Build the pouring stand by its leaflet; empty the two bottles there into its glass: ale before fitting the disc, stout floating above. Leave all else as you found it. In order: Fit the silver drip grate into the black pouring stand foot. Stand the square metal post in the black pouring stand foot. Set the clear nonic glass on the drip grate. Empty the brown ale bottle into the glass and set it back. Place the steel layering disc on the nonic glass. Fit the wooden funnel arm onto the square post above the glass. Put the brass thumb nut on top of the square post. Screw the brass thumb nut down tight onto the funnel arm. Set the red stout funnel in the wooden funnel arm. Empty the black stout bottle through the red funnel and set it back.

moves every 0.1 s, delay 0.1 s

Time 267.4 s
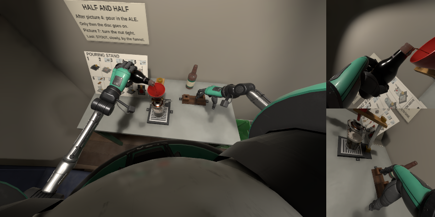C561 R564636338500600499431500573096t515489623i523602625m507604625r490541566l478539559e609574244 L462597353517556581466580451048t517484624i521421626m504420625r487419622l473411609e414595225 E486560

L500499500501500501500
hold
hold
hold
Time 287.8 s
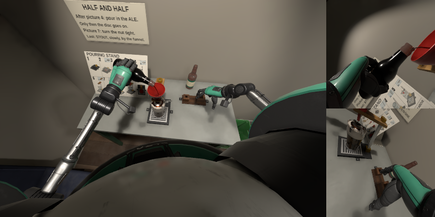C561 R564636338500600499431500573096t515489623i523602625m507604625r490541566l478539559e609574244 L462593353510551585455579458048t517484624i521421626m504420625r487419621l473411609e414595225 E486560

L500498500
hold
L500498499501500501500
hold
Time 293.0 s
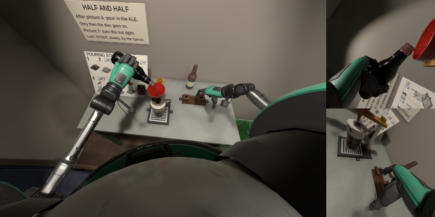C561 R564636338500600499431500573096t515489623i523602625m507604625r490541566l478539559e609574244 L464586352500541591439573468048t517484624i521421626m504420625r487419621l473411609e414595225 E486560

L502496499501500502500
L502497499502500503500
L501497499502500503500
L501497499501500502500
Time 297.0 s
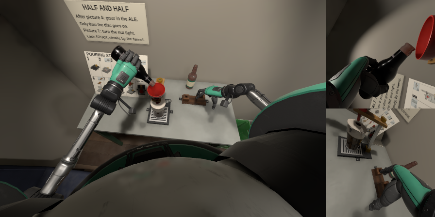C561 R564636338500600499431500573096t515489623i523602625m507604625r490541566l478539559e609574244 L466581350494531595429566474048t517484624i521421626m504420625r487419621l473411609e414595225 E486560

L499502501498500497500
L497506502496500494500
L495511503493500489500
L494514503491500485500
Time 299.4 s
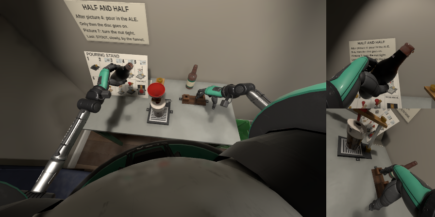C561 R564636338500600499431500573096t515489623i523602625m507604625r490541566l478539559e609574244 L446601356553553566530561427048t517484624i521421626m504420625r487419621l473411609e409592225 E486560

L470536503493495482500
L471538503493495483500
L472541503494495483500
L474543502494495483500
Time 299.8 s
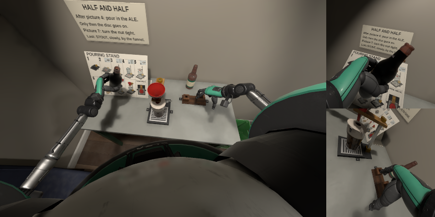C561 R564636338500600499431500573096t515489623i523602625m507604625r490541566l478539559e609574244 L434615357561544566549544425048t517484624i521421626m504420625r487419621l473411609e402588228 E486560

L476543501494495482500
L480542501494496483500
L484541500494496484500
L488539499494496485500
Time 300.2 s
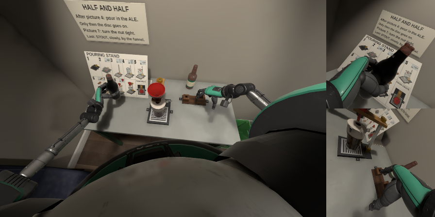C561 R564636338500600499431500573096t515489623i523602625m507604625r490541566l478539559e609574244 L425630358566534567561526425048t517484624i521421626m504420625r487419621l473411609e399584236 E486560

L493535499495497488500
L496529499497498492500
L498520500
L499512500499499499500
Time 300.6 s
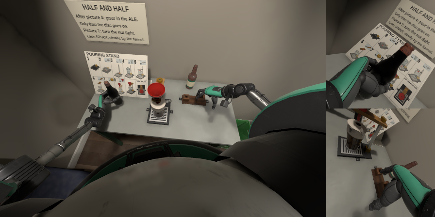C561 R564636338500600499431500573096t515489623i523602625m507604625r490541566l478539559e609574244 L421645358570526567568509427048t517484624i521421626m504420625r487418621l473411609e404585245 E486560

L500505500
hold
hold
hold
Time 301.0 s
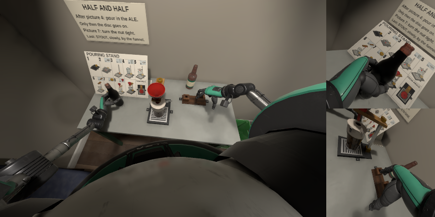C561 R564636338500600499431500573096t515489623i523602625m507604625r490541566l478539559e609574244 L420650358569525568568506427048t517484624i521421626m504420625r487418621l473411609e407586247 E486560

hold
L500499500
hold
hold
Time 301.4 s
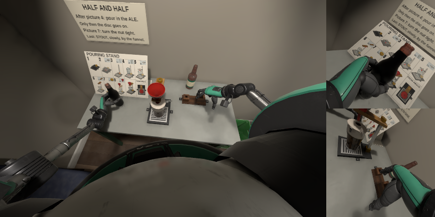C561 R564636338500600499431500573096t515489623i523602625m507604625r490541566l478539559e609574244 L420650358569525568569506427048t517484624i521421626m504420625r487418621l473411609e407586247 E486560

L500501500
L500502500
L500504500
L500505500
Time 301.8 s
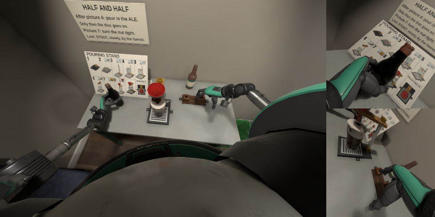C561 R564636338500600499431500573096t515489623i523602625m507604625r490541566l478539559e609574244 L420651358569525568568506427048t517484624i521421626m504420625r487418621l473411609e407586247 E486560

L500505500
L500504500
L500504500
L500504500
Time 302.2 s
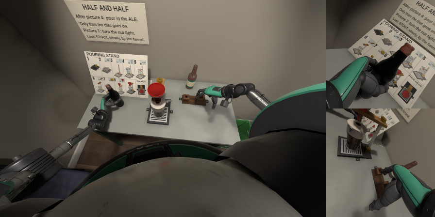C561 R564636338500600499431500573096t515489623i523602625m507604625r490541566l478539559e609574244 L420653358569525568568506427048t517484624i521421626m504420625r487418621l473411609e409586249 E486560

L500503500
L500503499
L500499499
hold
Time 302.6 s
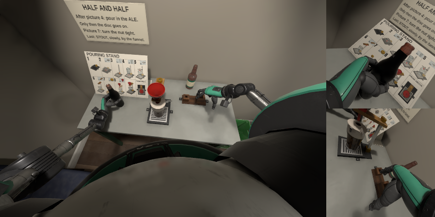C561 R564636338500600499431500573096t515489623i523602625m507604625r490541566l478539559e609574244 L420653358569525568568507427048t518484624i521421626m504420625r487419621l473411609e410587251 E486560

hold
hold
hold
hold
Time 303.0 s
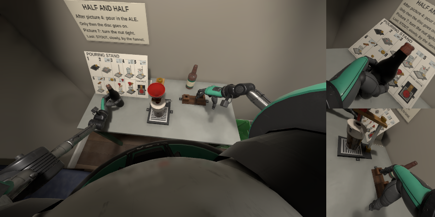C561 R564636338500600499431500573096t515489623i523602625m507604625r490541566l478539559e609574244 L420653358569525568568506427048t518484624i521421626m504420625r487419621l473411609e410586250 E486560

hold
hold
hold
L500500500t500469492i500520496m500512497
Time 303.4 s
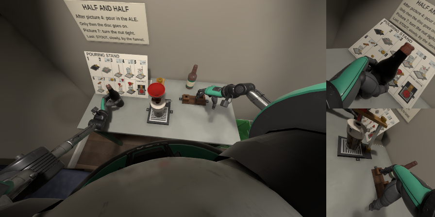C561 R564636338500600499431500573096t515489623i523602625m507604625r490541566l478539559e609574244 L420653358569525568568506427048t518484624i521421626m504420625r487419621l473411609e410587250 E486560

L500500499t499487498i500509499m500505499r500502500
Lt500501500i500499500m500499500r500499500
L499500499i500499500l500499500
Lt500501500i500498500m500498500r500498500l500498499
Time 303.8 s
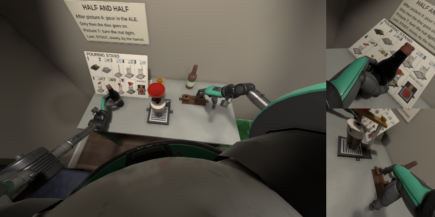C561 R564636338500600499431500573096t515489623i523602625m507604625r490541566l478539559e609574244 L420653358569525568568506427051t518486624i521420626m504420625r487418621l473411609e410587250 E486560

Lt500501500i500498500m500498500r500497500l500497499
Lt500504500i500496500m500496500r500495500l500495498
Lt498510500i500491500m500491500r500491500l499490496
Lt498514500i500487500m500487500r500487500l500491496
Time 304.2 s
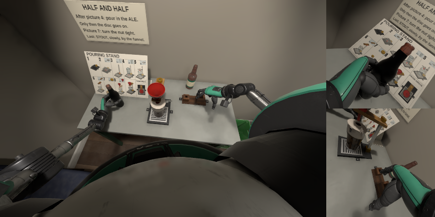C561 R564636338500600499431500573096t515489623i523602625m507604625r490541566l478539559e609574244 L420653358569525568568506427056t518488624i521417626m504417625r487414621l473409609e410586250 E486560

Lt498514501i500487500m500487500r500487500l499488494
Lt499509500m500493499r500493500l499493497
Lt499503500i500498500m500497500r501499500l499494497
Ll499498499
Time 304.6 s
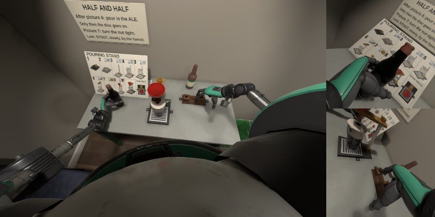C561 R564636338500600499431500573096t515489623i523602625m507604625r490541566l478539559e609574244 L420653358569525568568506427088t516504625i521401626m504402625r487400622l473399604e410586250 E486560

Ll500501500
Ll500502501
Ll500502501
L500499499l500502502
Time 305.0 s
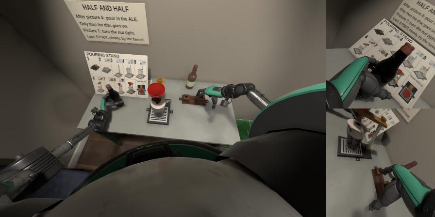C561 R564636338500600499431500573096t515489623i523602625m507604625r490541566l478539559e609574244 L420653358569525568568506427088t515505625i521402626m504401626r488401622l472398603e410586250 E486560

L499499499l500503502
Ll500502501
L494498494
L487495487
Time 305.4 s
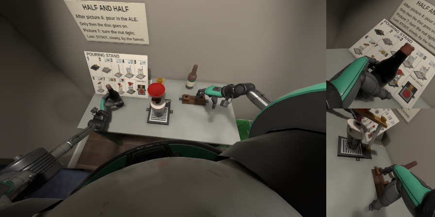C561 R564636338500600499431500573096t515489623i523602625m507604625r490541566l478539559e609574244 L420653357569525568569506427088t515505625i521402626m504401626r488401622l472402605e409586249 E486560

L478492478
L472490472
L474491475
L482494482
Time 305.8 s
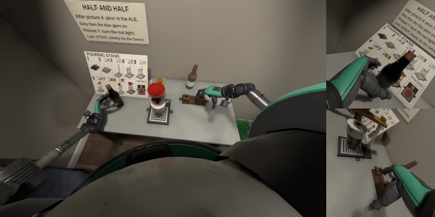C561 R564636338500600499431500573096t515489623i523602625m507604625r490541566l478539559e609574244 L412650350569525568569506428088t515505625i521402626m504401626r488401622l472403606e401584241 E486560

L493497491
hold
L500499500
hold
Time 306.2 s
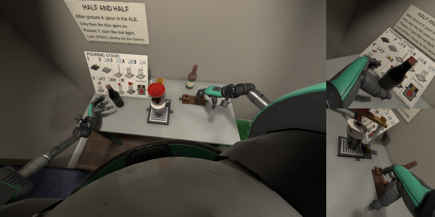C561 R564636338500600499431500573096t515489623i523602625m507604625r490541566l478539559e609574244 L407649345569525568568506427088t515505625i521402626m504401626r488401622l472403606e397582237 E486560

Rt500505501i501500500m500497500
R497497500499502502500t500512501i500495500m500492500
R494495500498505504500t500516501i500490500m500487500
R487490501497509508500t500513500m500487500
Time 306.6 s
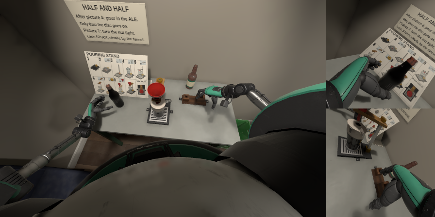C561 R564636338499600499432500573090t515495624i524600626m506601625r490541566l478539559e609575244 L407649345569525568568506427088t515505625i521402626m504401626r488401622l472403606e397582237 E486560

R481486500496512510500t500512500i500496498m500487500
R476483500496514512500t500514500i500494499m500488500
R474483499496514512500t500514500i500489500m500488500
R471482498495514512500t500511500i500488500m500488500 L500500500
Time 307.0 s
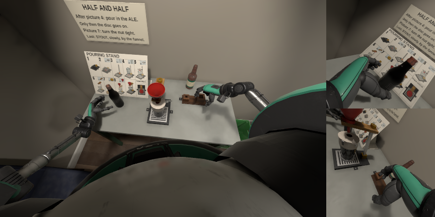C561 R556631338485599495444496583059t515513624i523590625m506583625r490541566l478539559e606578242 L407649345569525568568506427088t515505625i521402626m504401626r488401622l472403606e397582237 E486560

R469482497495514512500t500509500i500488500m500488500
R468483497495514513500t500506500i500488500m500496500
R467485497496514513500t500502500i500489500m500495500
R466487497496514512500t500502500i500494500
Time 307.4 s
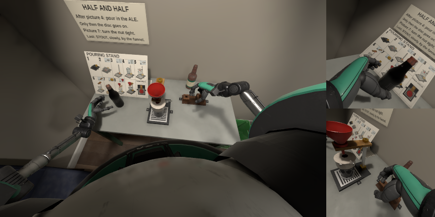C561 R545625337470595494460494592033t515524624i524576626m506570625r490541566l478539559e600583240 L407649345569525568568506427088t515505625i521402626m504401626r488401622l472403606e397582237 E486560

R466490496495514512500i500499500m500499500
R467493496495514512500t500507498i500497499m500498499r500500499l501500499
R468496496495514513500t500501500i500498500m500499500r500499500l501500500
R471500497496514512500t500504499i500497499m500497499r500500499
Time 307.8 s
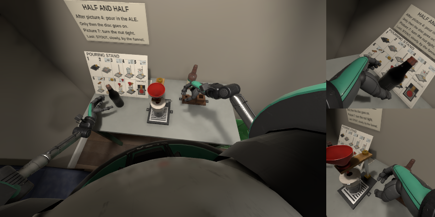C561 R529619336450587496483495598024t515528624i524567625m506567625r490541566l479539559e590590236 L407649345569525568568506427088t515505625i521402626m504401626r488401622l472403606e397582237 E486560

R474504497496513511500t500497501i500500501m500500501r500500501
R480505497497510509500i500501501
R488504498498507506500i500501501
R494503499i500500499
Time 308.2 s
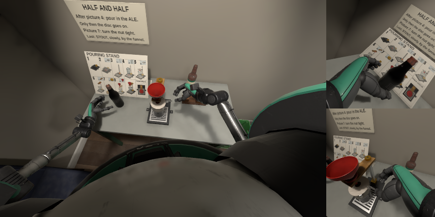C561 R518620335437578502501499600023t515528624i524566626m506566625r490540566l479539559e578595231 L407649345569525568568506427088t515505625i521402626m504401626r488401622l472403606e397582237 E486560

Ri500500499
hold
hold
R497503499500501501500
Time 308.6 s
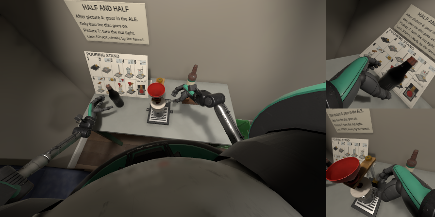C561 R516621335435576503504500600024t515527625i524566625m506567626r490540566l479539559e575595230 L407649345569525568568506427088t515505625i521402626m504401626r488401622l472403606e397582237 E486560

R492507499500502501500
R487512499e493502500
R485515500500502500500e498502503
R486515501e498502503
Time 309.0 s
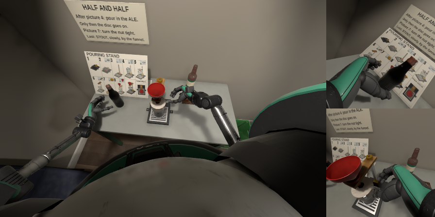C561 R513623335435576504506500600024t515527625i524566625m506567626r490540566l479539559e573596229 L407649345569525568568506427088t515505625i521402626m504401626r488401622l472403606e397582237 E486560

R489513501
R492509500
R495506499
hold
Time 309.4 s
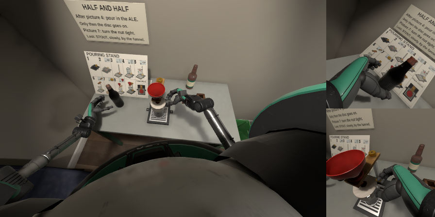C561 R508629335435576505507500600024t515527625i524566625m506567626r490540566l479539559e572597230 L407649345569525568568506427088t515505625i521402626m504401626r488401622l472403606e397582237 E486560

hold
hold
Rt500506500i500496500m500494500
hold
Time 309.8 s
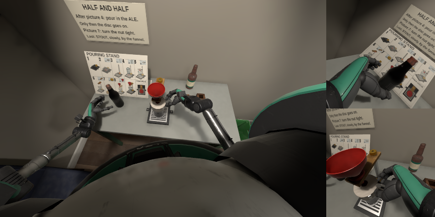C561 R508629335435576505507500600024t515527625i524566625m506567626r490540566l479539559e571597230 L407649345569525568568506427088t515505625i521402626m504401626r488401622l472403606e397582237 E486560

Rt500505500i500496500m500494500
Rt500505500i500496500m500494500
Rt500505500i500496500m500494500
Rt500505500i500496500m500494500
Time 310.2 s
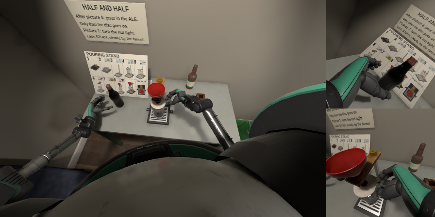C561 R508629335435576505507500600011t515534625i524561625m506559626r490540566l479539559e571597230 L407649345569525568568506427088t515505625i521402626m504401626r488401622l472403606e397582237 E486560

Rt500505499i500495500m500494499
Rt499505500i500495500
Rt499500500i500495500m500499500
Ri500495500
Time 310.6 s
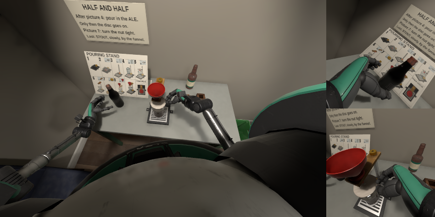C561 R508629335435576505507500600001t515538625i524556625m507553626r490540566l479539559e571597230 L407649345569525568568506427088t515505625i521402626m504401626r488401622l472403606e397582237 E486560

Rt500506498i500499499m499496498r500500499
Rt501514496i499497498m499494497r500500497l500500498
Rt502520493i498495497m499492496
Ri498493497m499491495r500500497l500500497
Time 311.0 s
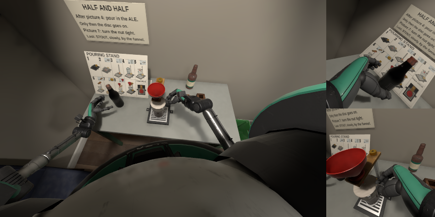C561 R508629335435576505507500600000t515539625i524553625m506552626r490540566l479539559e571597230 L407649345569525568568506427088t515505625i521402626m504401626r488401622l472403606e397582237 E486560

Rr500500497
Rr500500497l501500498
Rr500500497l501501498
Rr500500497l500501498
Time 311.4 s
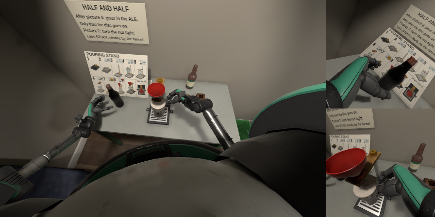C561 R508629335435576505507500600000t515541624i523553625m505552625r490540561l479540556e571597230 L407649345569525568568506427088t515505625i521402626m504401626r488401622l472403606e397582237 E486560

hold
Rr500501497l500500498
hold
hold
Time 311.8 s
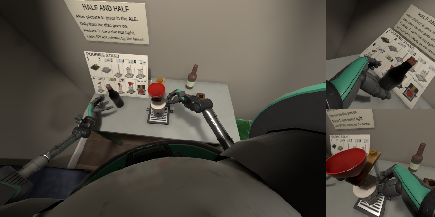C561 R508629335435576505507500600000t515541624i523553625m505552625r490540558l479541553e571597230 L407649345569525568568506427088t515505625i521402626m504401626r488401622l472403606e397582237 E486560

Rr499501499l500501499
hold
R500499500502500499500e503499500
R499498499504500498500r500502499e506498499
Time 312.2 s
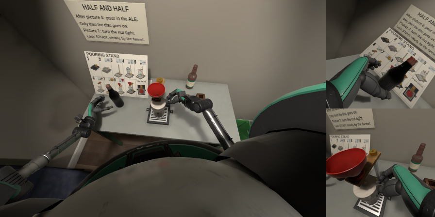C561 R508629335435576505507500600000t515541624i523553625m505552625r490542556l478541552e571597230 L407649345569525568568506427088t515505625i521402626m504401626r488401622l472403606e397582237 E486560

R499497498506500497500
R499496497508500497500e504496493
R498495497510500496500e502496490
R498495496511500496500e499496487
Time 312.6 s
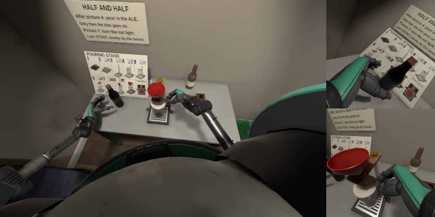C561 R508628334438578511507492599000t515541624i523553625m505552625r490543556l478541551e573596228 L407649345569525568568506427088t515505625i521402626m504401626r488401622l472403606e397582237 E486560

R499496496510501496500e498497487
R499497496509501497500e500497490
R499498497507500497500e502497494
R499498498505500498500
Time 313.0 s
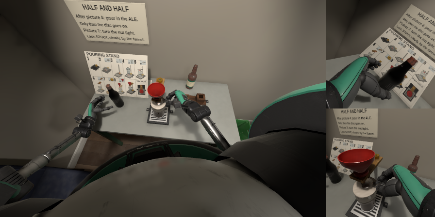C561 R507627333442579522507478597000t515541624i523553625m505552625r490543556l478541551e573594224 L407649345569525568568506427088t515505625i521402626m504401626r488401622l472403606e397582237 E486560

R500499500503500499500
R500499500
R500500500
hold
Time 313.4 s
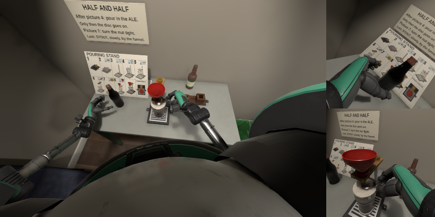C561 R507627333444579526506473596000t515541624i523553625m505552625r490543556l478541551e573594222 L407649345569525568568506427088t515505625i521402626m504401626r488401622l472403606e397582237 E486560

hold
hold
hold
hold
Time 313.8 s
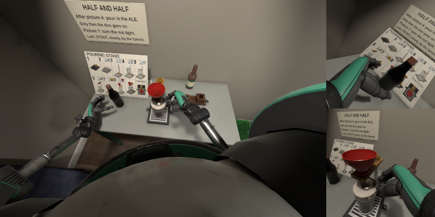C561 R507627333444579526506473596000t515541624i523553625m505552625r490543556l478541551e573594222 L407649345569525568568506427088t515505625i521402626m504401626r488401622l472403606e397582237 E486560

R500499500501500500500t501517493
hold
hold
hold
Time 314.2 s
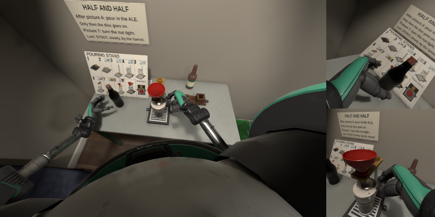C561 R507627333444578527506472596000t515541624i523553625m505552625r490543556l478541551e573594222 L407649345569525568568506427088t515505625i521402626m504401626r488401622l472403606e397582237 E486560

hold
hold
hold
hold
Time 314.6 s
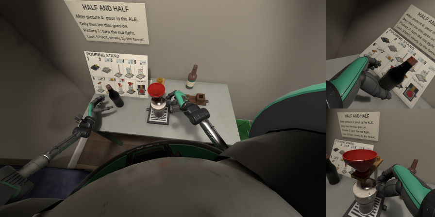C561 R507627333444578527506472596000t515541624i523553625m505552625r490543556l478541551e573594222 L407649345569525568568506427088t515505625i521402626m504401626r488401622l472403606e397582237 E486560

hold
R500500499
R500500499501500500500
hold
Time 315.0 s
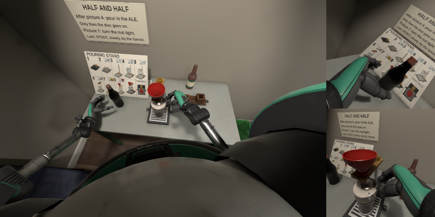C561 R507627333444578527506472596000t515541624i523553625m505552625r490543556l478541551e573594222 L407649345569525568568506427088t515505625i521402626m504401626r488401622l472403606e397582237 E486560

hold
hold
hold
R500500501497500501500
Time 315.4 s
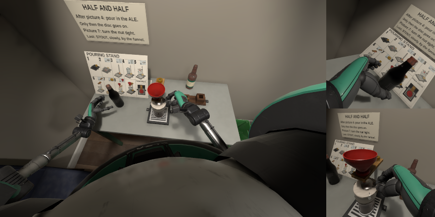C561 R507627333444578527506471596000t515541624i523553625m505552625r490543556l478541551e573593221 L407649345569525568568506427088t515505625i521402626m504401626r488401622l472403606e397582237 E486560

R501501502494500502500
R502502503493500503500
R502502504492500503500
R502503504490500504500
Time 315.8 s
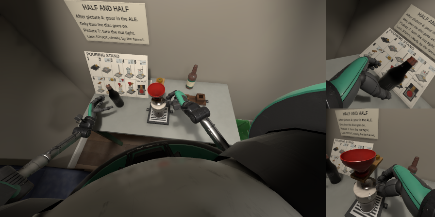C561 R507627333442578522507477597000t515541624i523553625m505552625r490543556l478541551e574594224 L407649345569525568568506427088t515505625i521402626m504401626r488401622l472403606e397582237 E486560

R501503504489500504500e511502518
R501504503489500504500e510501517
R501504503491499504500e507501514
R502503503493499503500e504500510
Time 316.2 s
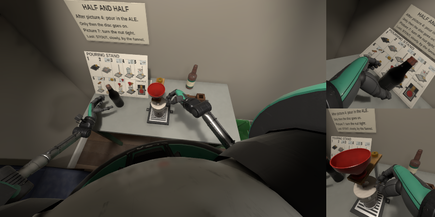C561 R507629334438577511508492599000t515541624i523553625m505552625r490543556l478541551e578595230 L407649345569525568568506427088t515505625i521402626m504401626r488401622l472403606e397582237 E486560

R501502502495500502500
R500501500497500501500
hold
R500500500
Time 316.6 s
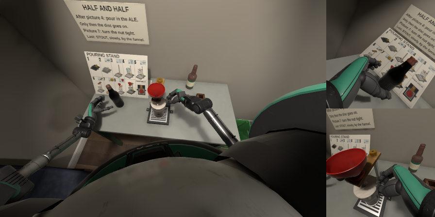C561 R508630335435576505507500600000t515541624i523553625m505552625r490543556l478541551e578595233 L407649345569525568568506427088t515505625i521402626m504401626r488401622l472403606e397582237 E486560

hold
hold
Rt500513496i499494498m500493497
Rt500504499i500498499m500498499
